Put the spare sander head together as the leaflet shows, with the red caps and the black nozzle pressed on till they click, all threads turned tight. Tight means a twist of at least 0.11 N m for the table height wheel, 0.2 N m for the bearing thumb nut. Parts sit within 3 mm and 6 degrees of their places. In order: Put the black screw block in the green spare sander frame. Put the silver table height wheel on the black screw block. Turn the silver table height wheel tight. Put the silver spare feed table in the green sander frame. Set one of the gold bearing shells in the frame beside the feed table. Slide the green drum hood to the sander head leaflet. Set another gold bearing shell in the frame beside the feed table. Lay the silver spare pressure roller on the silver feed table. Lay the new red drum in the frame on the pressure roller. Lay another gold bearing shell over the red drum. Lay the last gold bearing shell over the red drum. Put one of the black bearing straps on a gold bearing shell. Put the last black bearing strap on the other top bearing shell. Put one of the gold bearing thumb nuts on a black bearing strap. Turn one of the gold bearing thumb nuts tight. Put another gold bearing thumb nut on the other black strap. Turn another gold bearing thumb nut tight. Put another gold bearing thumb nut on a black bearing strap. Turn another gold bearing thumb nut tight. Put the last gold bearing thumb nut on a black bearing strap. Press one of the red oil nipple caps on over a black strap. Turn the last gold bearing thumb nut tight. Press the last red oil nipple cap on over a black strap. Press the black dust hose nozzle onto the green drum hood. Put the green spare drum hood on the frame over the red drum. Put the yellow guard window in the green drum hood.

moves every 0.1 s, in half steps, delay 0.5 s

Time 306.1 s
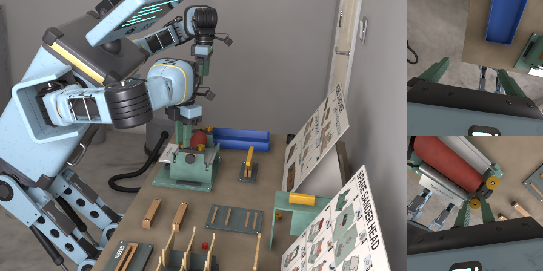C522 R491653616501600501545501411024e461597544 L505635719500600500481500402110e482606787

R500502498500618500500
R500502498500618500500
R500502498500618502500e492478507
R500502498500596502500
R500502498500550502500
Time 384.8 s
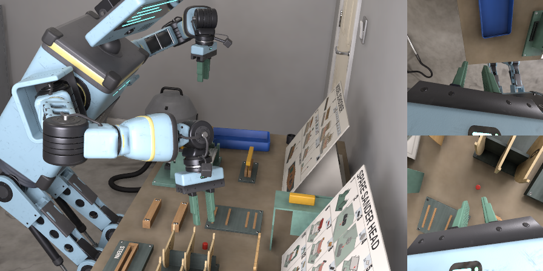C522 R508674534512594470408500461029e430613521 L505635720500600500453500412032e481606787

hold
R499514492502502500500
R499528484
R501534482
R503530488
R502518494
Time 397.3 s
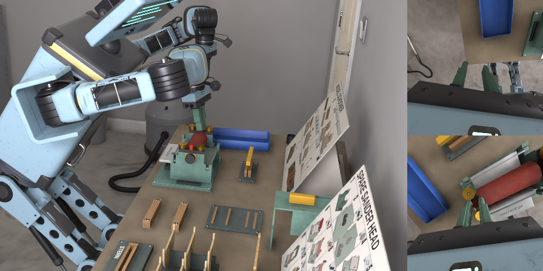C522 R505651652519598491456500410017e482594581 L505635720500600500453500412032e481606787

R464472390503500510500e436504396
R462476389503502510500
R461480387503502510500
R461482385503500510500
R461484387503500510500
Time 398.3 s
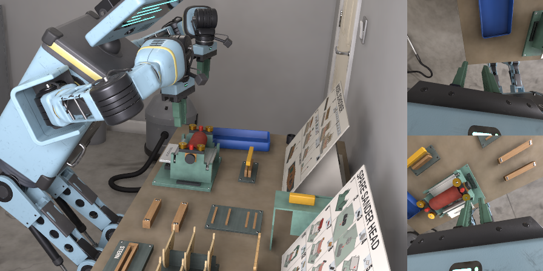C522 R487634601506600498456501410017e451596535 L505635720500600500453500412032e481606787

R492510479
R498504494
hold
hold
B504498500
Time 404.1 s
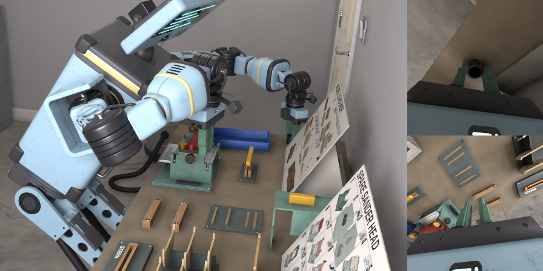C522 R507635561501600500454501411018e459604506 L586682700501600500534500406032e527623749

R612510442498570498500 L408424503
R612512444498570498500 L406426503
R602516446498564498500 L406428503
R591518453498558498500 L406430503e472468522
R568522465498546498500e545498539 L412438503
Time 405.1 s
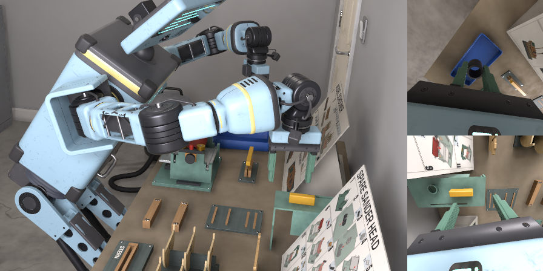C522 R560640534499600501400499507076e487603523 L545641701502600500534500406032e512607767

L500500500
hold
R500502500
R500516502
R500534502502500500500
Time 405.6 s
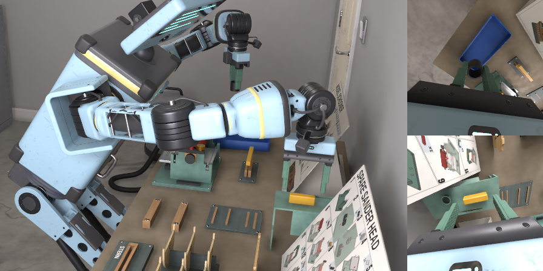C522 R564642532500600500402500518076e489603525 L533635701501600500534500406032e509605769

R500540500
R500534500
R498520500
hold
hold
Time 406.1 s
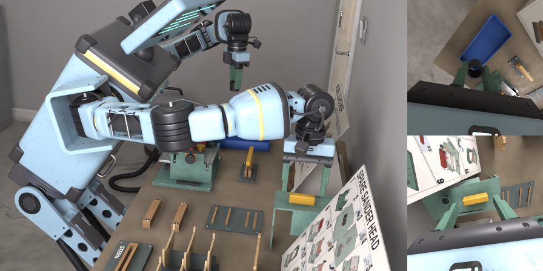C522 R564646532500600500402500518076e489605524 L533635701501600500534500406032e509605769

hold
R502500500500500500472
hold
hold
hold
hold
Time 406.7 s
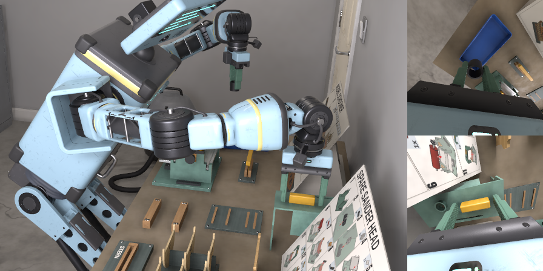C522 R564651532500600501402500518076e488607523 L533635701501600500534500406032e509605769

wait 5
R498500500
hold
hold
hold
R499476512
R496448522
R489418535500494498500
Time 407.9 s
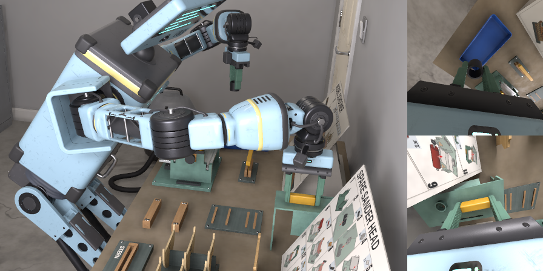C522 R564651532500600501402500518060e488607523 L533635701501600500534500406032e509605769

R477404544500488498500e490452507
R462404559500484498500
R447414570500482500500
R440424579500480500500
R436430583500480498500
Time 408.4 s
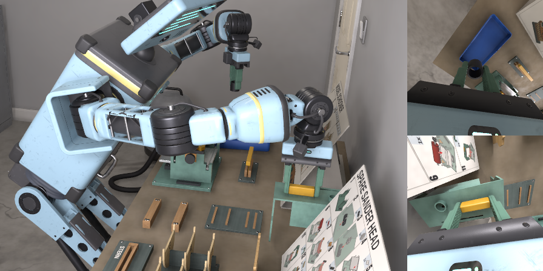C522 R563642536500600501401499517060e488603524 L533635701501600500534500406032e509605769

R432438589500482498500e482466501
R432446589502482500500e488466507
R436458585502482500500e495476508
R442474579502484500500e497482508
R456498557500488500500e498490504
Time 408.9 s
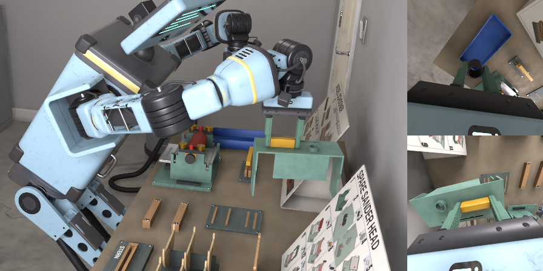C522 R549619555500600500400500499060e484593524 L533635701501600500534500406032e509605769

R473514536500490500500
R489514517
hold
hold
hold
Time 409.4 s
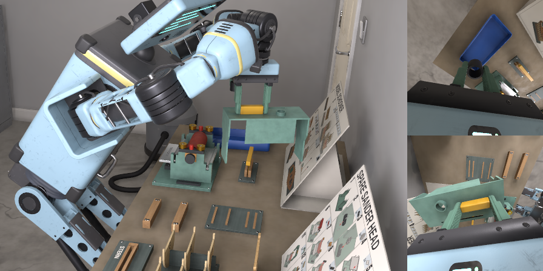C522 R532611576500600500401500484060e482587526 L533635701501600500534500406032e509605769

B499500500
B490500500
B476500500
B460500501
R488492503 B450500501
B448500501
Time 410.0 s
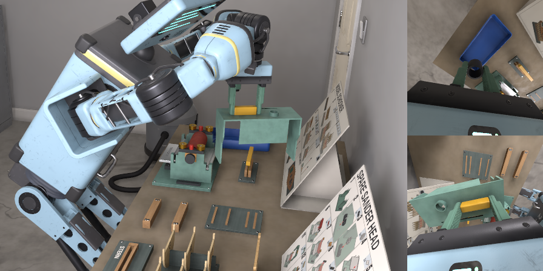C522 R531613578499600501402500482060e482587526 L533635701501600500534500406032e509605769

B453499501
B464499501
B481500500
hold
hold
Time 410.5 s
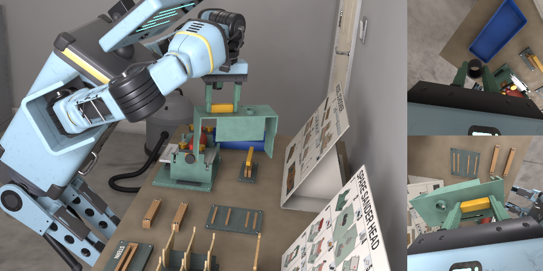C522 R510613582500600500402500481060e462587530 L511634705501600500534500406032e488605773

hold
hold
hold
hold
hold
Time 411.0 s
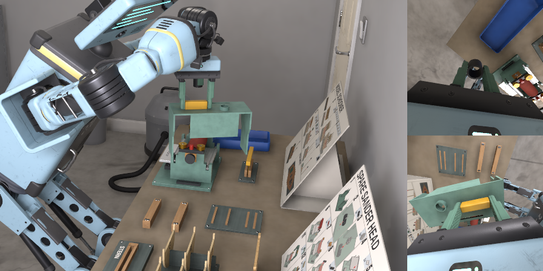C522 R501613584499600501402500481060e452587531 L502635707501600500534500406032e478605775

R501498518500484500500
R499496540500464498500
R500496560500450498500
R503498570500440498500
R503500574500436500500
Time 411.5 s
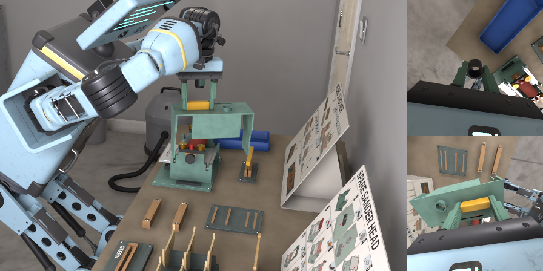C522 R501613584499600501402500481060e452587531 L502635707501600500534500406032e478605775

R501500574500434500500
R501500574500434498500e528484548
R501502574500436498500e518474547
R501504568502442498500e519486543
R500506558502448500500
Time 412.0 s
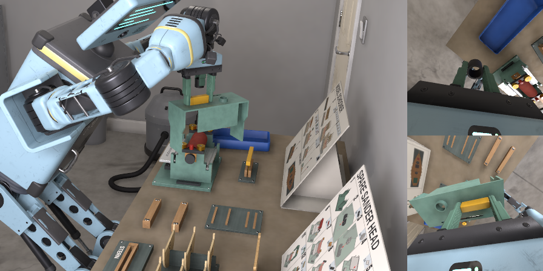C522 R501613600499600500422500438060e461587540 L502635707501600500534500406032e478605775

R501508542500460500500
R500508528500472498500
R499506514502486500500
hold
hold
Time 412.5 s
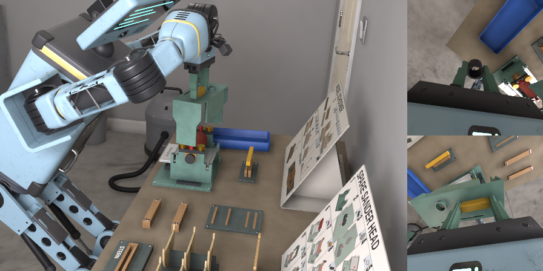C522 R501615618500600500469500405060e468585553 L502635707501600500534500406032e478605775

hold
hold
hold
R498524500
R496552502502498500500
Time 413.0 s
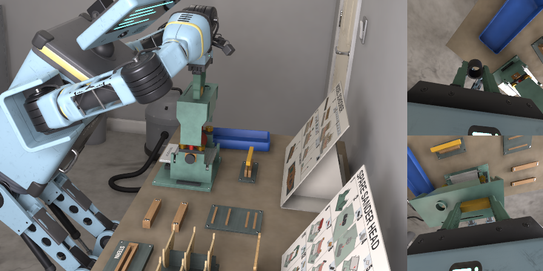C522 R501617622500600500481500402060e470586556 L502635707501600500534500406032e478605775

R498568502
R498570500e507532487
R498572500e505530488
R498570500
R500560500
R500546500
R498522500
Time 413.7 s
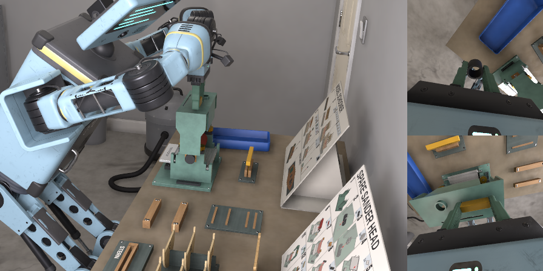C522 R501628622500600501482501402060e472593553 L502635707501600500534500406032e478605775

R498504502
hold
hold
hold
hold
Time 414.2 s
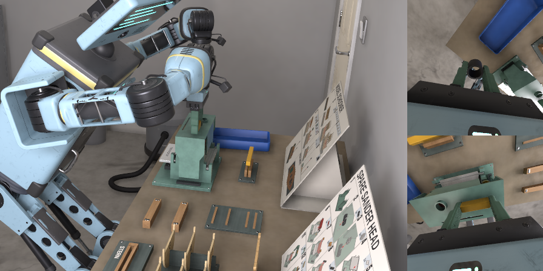C522 R501645622500600500482500402060e473600551 L502635707501600500534500406032e478605775

R502496500
hold
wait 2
R500500500
R500504498
R500508498
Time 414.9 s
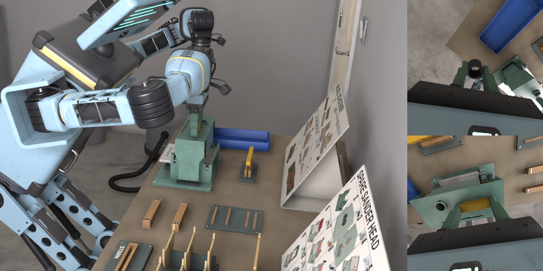C522 R501645622500600500482500402060e473600551 L502635707501600500534500406032e478605775

R500508500
R500508500
R500508500
R500508500
hold
hold
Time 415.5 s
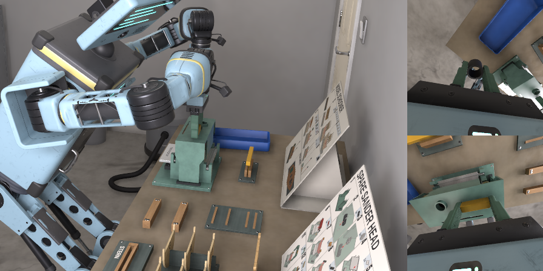C522 R501647622500600500482500402060e473601551 L502635707501600500534500406032e478605775

R500498500
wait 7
R500500500500500500514
R500500500500500500509
hold
hold
hold
hold
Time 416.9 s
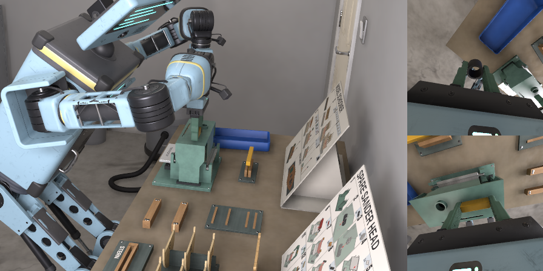C522 R501648622500600500482500402065e474602550 L502635707501600500534500406032e478605775

R500476500
R504452500500496500500
R523446506500476500500
R543458515498454500500
R564484521498440500500
R576512522500434500500
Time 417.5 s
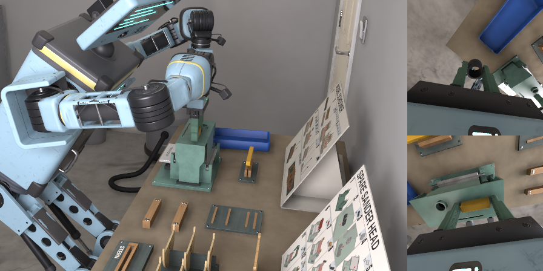C522 R501648622500600500482500402069e473601551 L502635707501600500534500406032e478605775

R578530522500432500500e524518550
R574536523500432498460
R572542523500432498500
R572546523500432498500
R568552521500432498500
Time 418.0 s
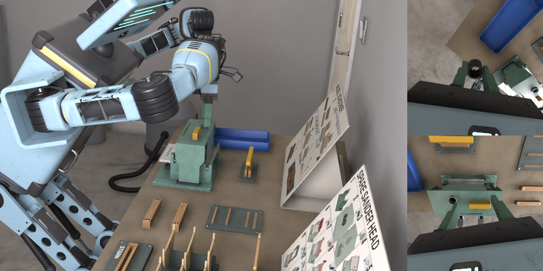C522 R512638625499600500518500402069e478601560 L502635707501600500534500406032e478605775

R564556519500432498500
R555556516500436498500
R543554513500444498500
R529546508500458498500
R514536505500470498500
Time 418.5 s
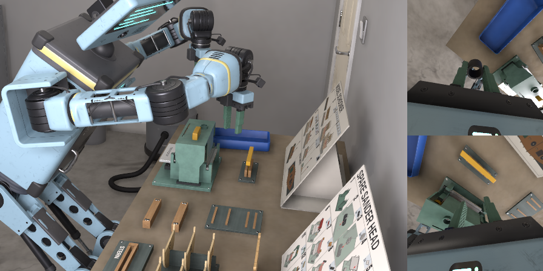C522 R532649632499600500573501432029e483608575 L502635707501600500534500406032e478605775

R506518502500484498500
hold
Re498492496
hold
R500500500
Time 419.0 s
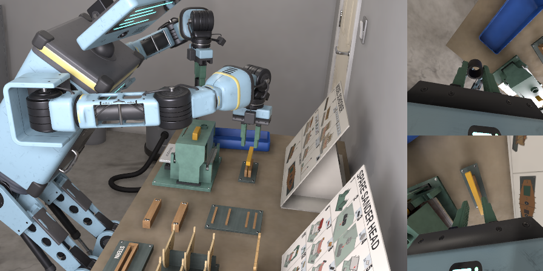C522 R543663635499600500597501476029e485616585 L502635707501600500534500406032e478605775

R500502500
R500516500500498500500
R500530498
R500534498500498500500
R500530498
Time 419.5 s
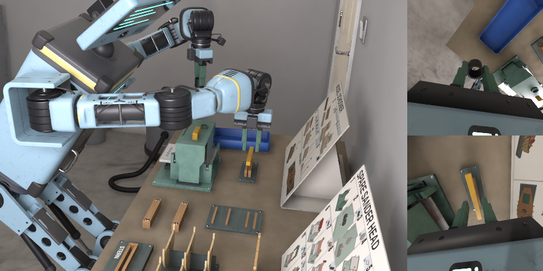C522 R544664635500600500598500481029e485615585 L502635707501600500534500406032e478605775

R500516500
R500506500
hold
hold
R500500500500500500471
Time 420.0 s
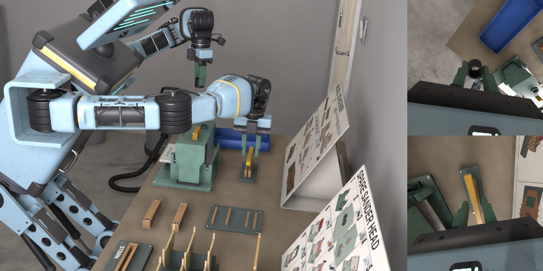C522 R544670635500600500598500482029e485619584 L502635707501600500534500406032e478605775

hold
hold
hold
hold
hold
R500500500500500500514
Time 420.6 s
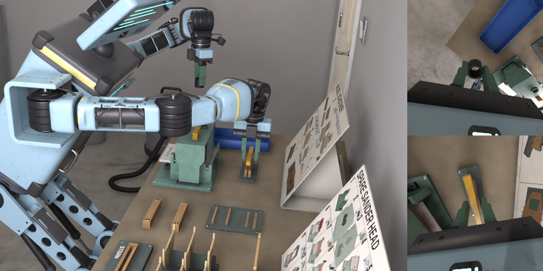C522 R544672635500600500598500482014e485619584 L502635707501600500534500406032e478605775

R500500500500500500508
hold
hold
R500496500
R500490500
R500488500
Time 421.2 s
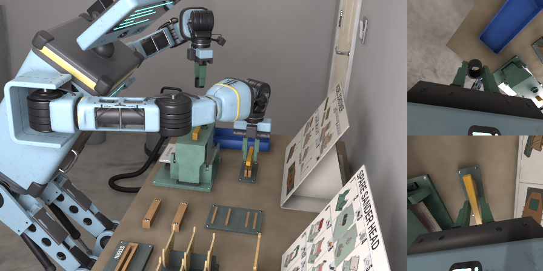C522 R544671635500600500598500482021e485619584 L502635707501600500534500406032e478605775

hold
hold
R500500500500500500480
hold
hold
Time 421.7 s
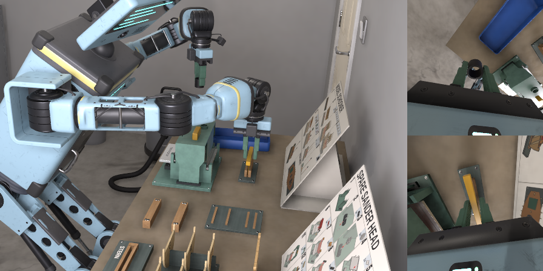C522 R544670635500600500598500482020e485618584 L502635707501600500534500406032e478605775

hold
hold
hold
R500472500
R498442500
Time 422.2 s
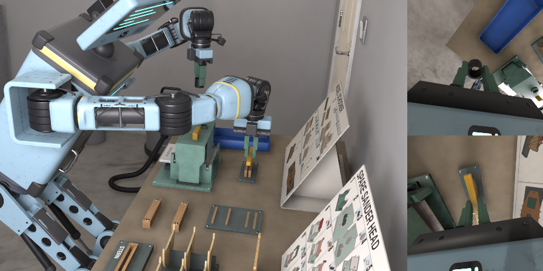C522 R544670635500600500598500482012e485618584 L502635707501600500534500406032e478605775

R478414502
R454402501e492444471 Le500500500
R434400501e487444457
R420406500e485450455
R410414501e483452457
R404422499e475440456
R396428500e471436458
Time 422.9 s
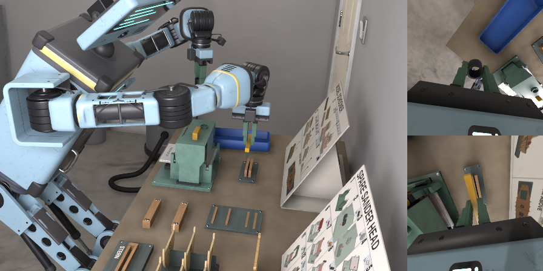C522 R539653635501600500598499482012e484610581 L502635707501600500534500406032e478605775

R392442500e473452462
R394468502
R404498501
R436524501
R468540500
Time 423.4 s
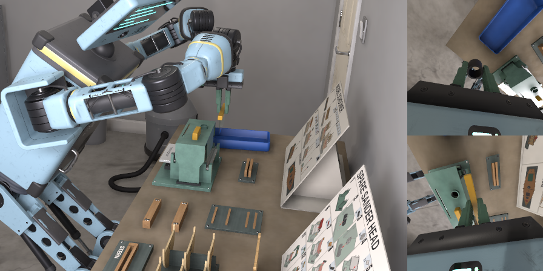C522 R514630635501600500598499482012e478594569 L502635707501600500534500406032e478605775

R488540501
R498528500
R500514500
hold
hold
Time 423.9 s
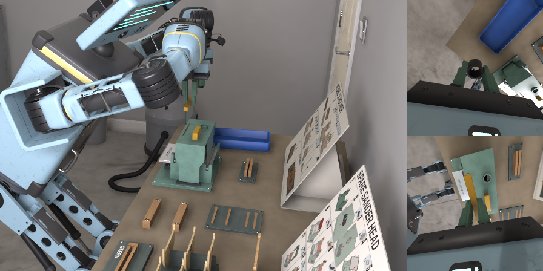C522 R494631635501600500598499482012e476593562 L502635707501600500534500406032e478605775

hold
R500502500
R498508500
R498512500e498498496
R498510500
R498510500
R500512500
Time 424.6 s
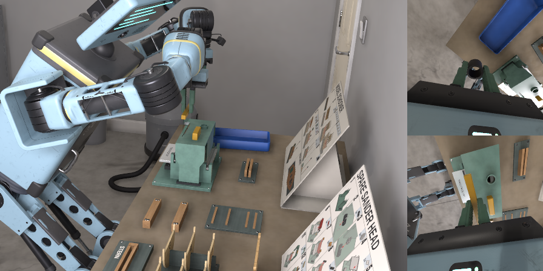C522 R494635635500600500598500482012e476595562 L502635707501600500534500406032e478605775

R500500500
hold
hold
hold
hold
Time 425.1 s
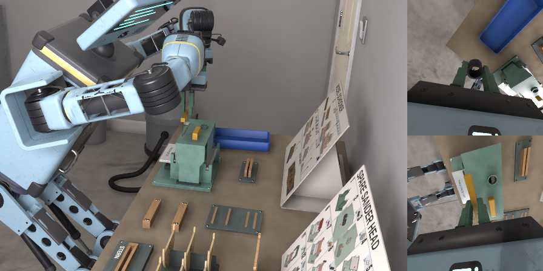C522 R493637635500600500598500482012e476595561 L502635707501600500534500406032e478605775

hold
hold
R500502500
R500504500
R500506500
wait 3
R500508498
R500506500
R498506500
hold
R502506502
hold
R504508500
hold
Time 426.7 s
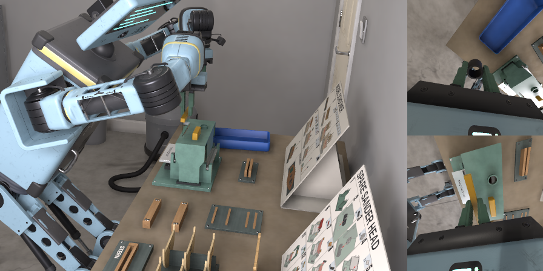C522 R493637635500600500598500482012e476595561 L502635707501600500534500406032e478605775

R502506498
R502506496
hold
R500506496
R496506496
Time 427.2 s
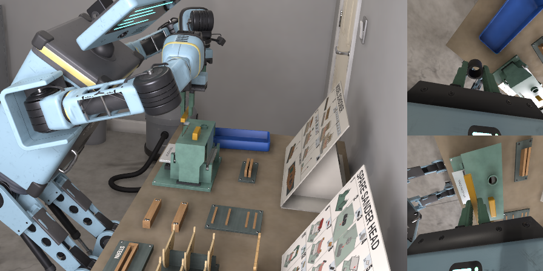C522 R493637635500600500598500482012e476596561 L502635707501600500534500406032e478605775

hold
R498506500
R498506502
hold
R500506504
R502506506
R503508508
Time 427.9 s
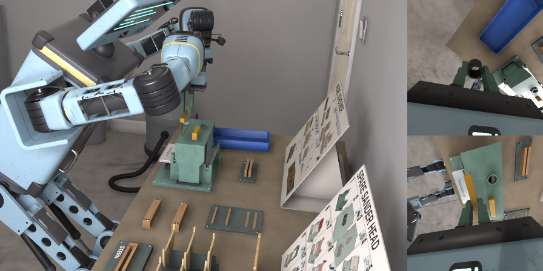C522 R493637635500600500598500482012e476596561 L502635707501600500534500406032e478605775

hold
R502506502
R504506500
R504506498
R504506498
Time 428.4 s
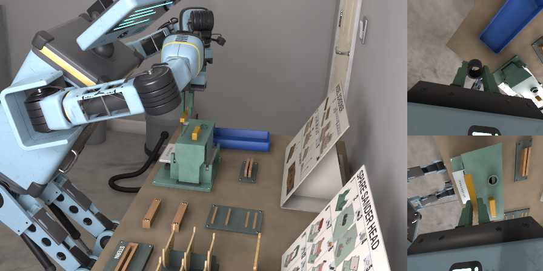C522 R493637636500600500598500482012e477596562 L502635707501600500534500406032e478605775

R506506496
hold
R504506494
R500502498
R498504502
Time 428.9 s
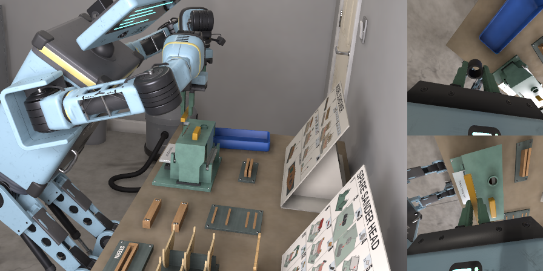C522 R493637636500600500598500482012e477596562 L502635707501600500534500406032e478605775

R498506502
R500508500
R500508500
R500508500
R500508500
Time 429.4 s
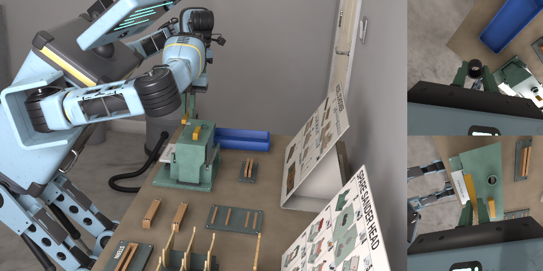C522 R494638635500600500598500482012e477596561 L502635707501600500534500406032e478605775

R500508500
R500508500
R500508500
R500508500
R500508500
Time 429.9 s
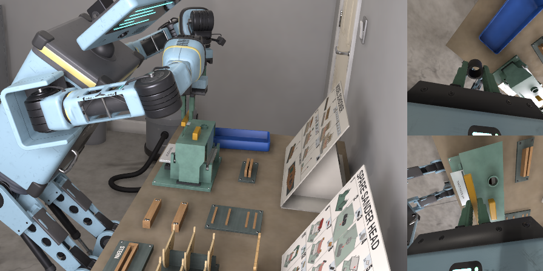C522 R494641635500600500598500482012e477598561 L502635707501600500534500406032e478605775

R500508500
R500508500
R500508500
R500510500
R500510500
